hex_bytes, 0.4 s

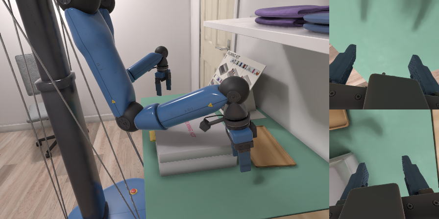R 201 418 507, 17 99 0, 0 0 -100, 61. L -32 442 1198, 0 100 0, -54 0 -84, 94. Base. Camera 517, -3 43 90, 100 6 0

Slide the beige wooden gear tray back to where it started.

6958617A07F385B818000800800800800800800007800800800
